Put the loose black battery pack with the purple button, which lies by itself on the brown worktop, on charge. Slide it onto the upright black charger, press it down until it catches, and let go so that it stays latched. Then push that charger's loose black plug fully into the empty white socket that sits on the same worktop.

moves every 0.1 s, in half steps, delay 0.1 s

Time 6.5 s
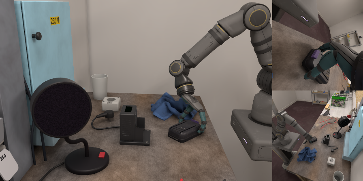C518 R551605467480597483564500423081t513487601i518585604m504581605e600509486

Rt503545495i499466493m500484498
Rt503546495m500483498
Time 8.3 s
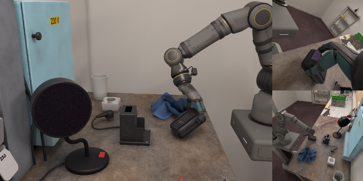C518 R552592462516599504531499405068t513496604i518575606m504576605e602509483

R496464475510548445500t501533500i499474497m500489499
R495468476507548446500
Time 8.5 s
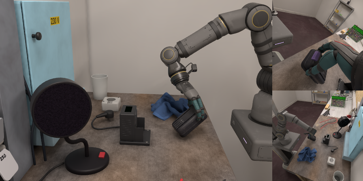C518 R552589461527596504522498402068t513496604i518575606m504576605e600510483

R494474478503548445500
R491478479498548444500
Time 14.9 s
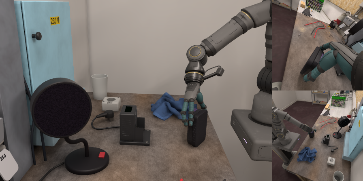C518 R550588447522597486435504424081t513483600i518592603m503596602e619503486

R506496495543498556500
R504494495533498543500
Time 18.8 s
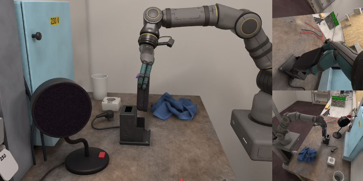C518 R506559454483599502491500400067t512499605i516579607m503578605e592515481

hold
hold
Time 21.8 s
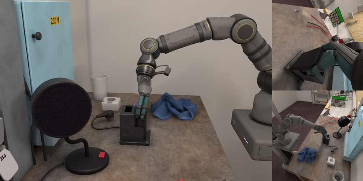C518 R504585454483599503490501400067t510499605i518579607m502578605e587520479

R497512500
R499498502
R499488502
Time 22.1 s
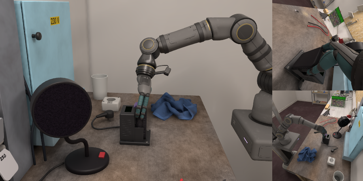C518 R504585454484599503490501400067t510499605i518579607m502578605e587520479

R499486502
R499486502
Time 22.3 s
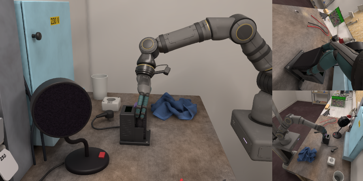C518 R504584454485599503490502400067t511499605i518579607m503578605e587520480

hold
hold
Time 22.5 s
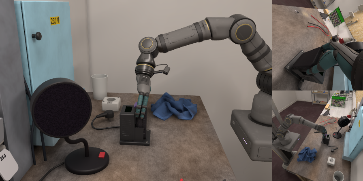C518 R504584454485599503491502400067t512499605i519579607m503578605e587520480

hold
R502492501
R502500501t502540496i498478501m501486499
Rt500514501i499492501m500495500
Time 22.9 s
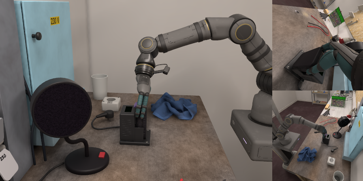C518 R504584454485599503491502400067t512499605i519579607m503578605e587520480

Rt500499500i500501500m500501500
Rt500499500m500501500
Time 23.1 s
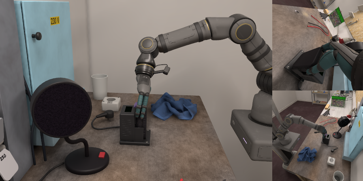C518 R504584454485599503491502400068t512499605i519580607m503579606e587519480

Rt500499500i500501500m500501500
R500500503t500499500i500501500m500502500
Rt501496499i500505498m500507500
Rt501490497i499511495m500513498
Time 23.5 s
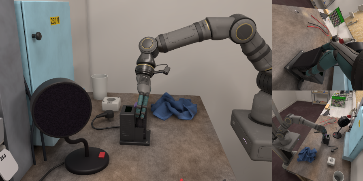C518 R504584454485599503491502400075t512495604i519583606m503581605e587519480

Rt501490496i498513493m500511498
Rt500494498i498514491
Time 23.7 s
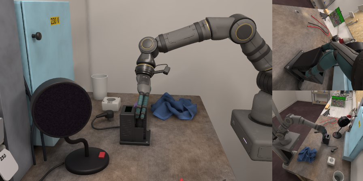C518 R504584454485599503491502400079t512493604i519585606m503584606e587519480

Ri499506496
Ri500499500
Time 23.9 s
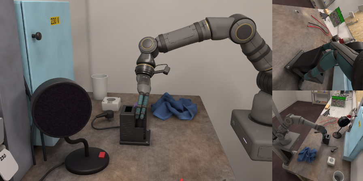C518 R504584454485599503491502400081t513486601i518595602m503593604e587519480

Ri501496503
hold
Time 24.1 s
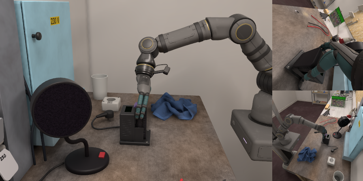C518 R504584454485599503491502400081t512486602i517596600m503593604e587519480

Ri500498501
hold
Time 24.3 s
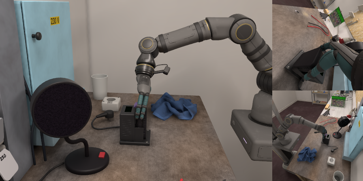C518 R504584454485599503491502400081t512486602i518594602m503593604e587519480

hold
R499484502t500496497i500504497m500504497
R499468502t500499499i500501499m500501499
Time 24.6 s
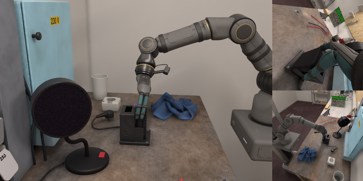C518 R504584454485599503491502400081t512486602i518593602m503593604e587519480

R499442504498506499500
R496428509498514499500t500503502i500498502m500497502
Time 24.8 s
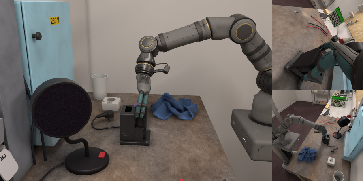C518 R504583454485599503491502400081t513484600i518595601m503595602e587519480

R486432519496530499500t500504502i500498501m500499501
R478452531493548500500t500516504i500489504m500494502
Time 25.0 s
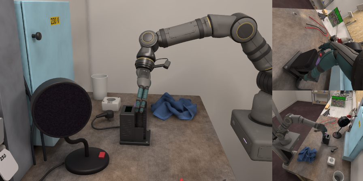C518 R504577455485599503488501401081t512485601i518594601m503594603e588518480

R469480539491566499500t500504502i500495502m500499501e522484496
R463500547491580499500t500511503i500492503m500496501e521484491
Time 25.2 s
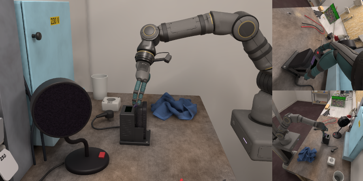C518 R503574456485599503481501402081t512487602i518593603m503593603e590517481

R461516551492586497500t500494499i500504499m500499501
R460524552492588497500t500499500i501500500
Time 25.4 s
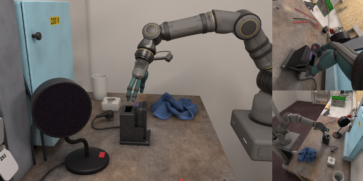C518 R500572460487599504459498409081t512493604i518585606m503591604e591516480

R459528554494588498500t500496499i500504499m500498501
R459530554494588498500m500497500
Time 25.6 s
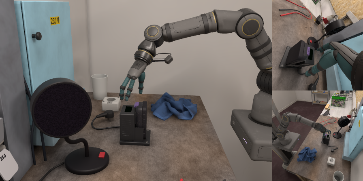C518 R497574464489599505438497422081t512492604i518585605m503590605e593515479

R457528553493590500500i500502499
R459528554493590500500t500501500i500500499m500498500
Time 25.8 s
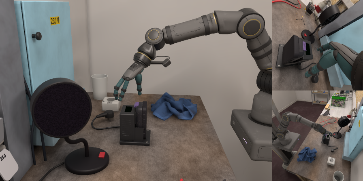C518 R494576468491599505421497439081t512491604i518586605m503588605e593515478

R459528554493590500500
R460530552494588498500t500502501i500500499m500498500e474542440
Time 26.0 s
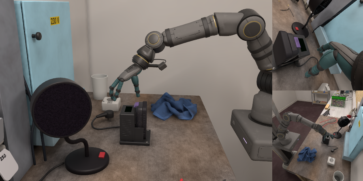C518 R490579472493600505409496460081t512491604i518585606m503587605e592516475

R458528551494588498500
R458528551494588498500t500502500m500498500
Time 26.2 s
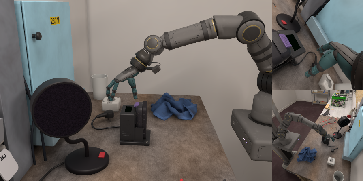C518 R487581476495600505402496483080t512492604i518583606m503586605e590519471

R458528551494590498500t500505501
R458528551494590501500t500510502i500499500m500497501
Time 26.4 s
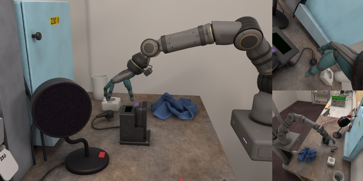C518 R484584480498600504400497507077t512493604i517582606m503585605e587524466

R459528550496588499500t500501500i500502499m500499500
R462526546494582501500t500506501i500501500m500497500
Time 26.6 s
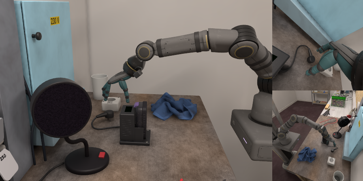C518 R481586485499600503405498531073t512497605i517581607m503584605e583530462

R469522539496566499500t501511501i500499500m500496500
R479518529497548500500t500496499i500506498m500501500
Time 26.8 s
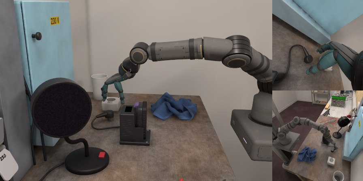C518 R477588488500600502414499552070t512499605i517579607m503583605e579538462

R489512519497530500500i500504499m500502500
hold
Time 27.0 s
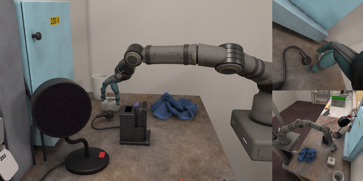C518 R475589491500600501424500564063t513505606i517579607m503581605e575543464

Ri500501499
hold
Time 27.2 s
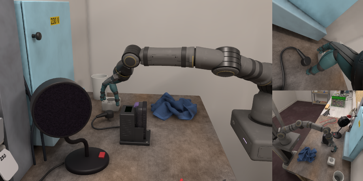C518 R475590492500600500428500569074t512497605i517584606m503583605e574545465

hold
hold
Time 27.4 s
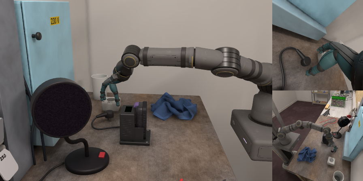C518 R475590492500600500428500570075t512495604i517583606m503583605e573545465

R497506500t500503500i500497500m500497500
R496514499500502500500t500506500i500494500m500492500
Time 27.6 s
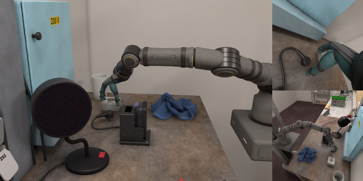C518 R475590492500600500428500570076t512495604i517584605m503583605e573545465

R495528496m500490500
R494540495t500505500i500495500m500495500
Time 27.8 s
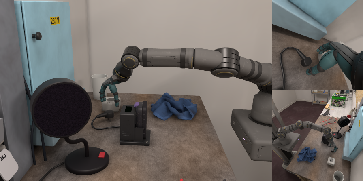C518 R474591492500600500428500570067t512499604i517579605m503579605e573546466

R494546495498502499500t500505500i500495500m500496500
R495546496t500505501
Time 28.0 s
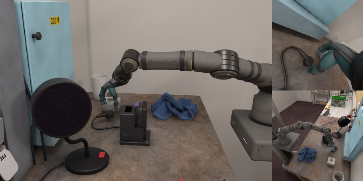C518 R474595491500600500429500570062t512502604i517577605m503575605e573548465

R497538500t501518499i500488500m500493499
R499528502500500500500t500502500i500498500m500499500
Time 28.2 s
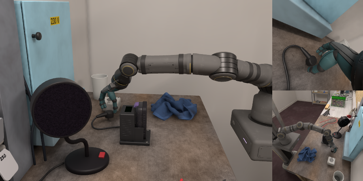C518 R473598491500600499429501570058t512504605i517574605m503574605e572549466

Rt501514499i500490500m500495500
Rt500493500i500504500m500502500
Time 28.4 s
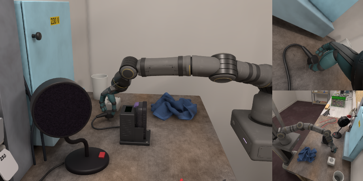C518 R473600491500600499429501571044t513513605i517568605m503570605e572551466

Rm500502500
Rt500501500i500497500m500497500
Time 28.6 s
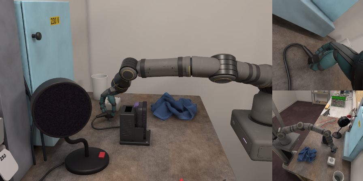C518 R473601491501600500429501571041t513514605i517567605m503570605e572551465

Rt500510500i500489500m500490500
Rm500488500
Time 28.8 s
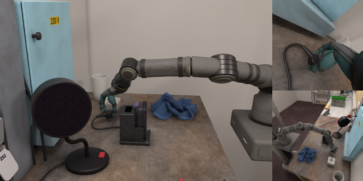C518 R473601491501600500429501570050t513509605i517570605m503571605e572551465

Rt500512500i500488500m500488500
Rt500510500i500494500m500489500
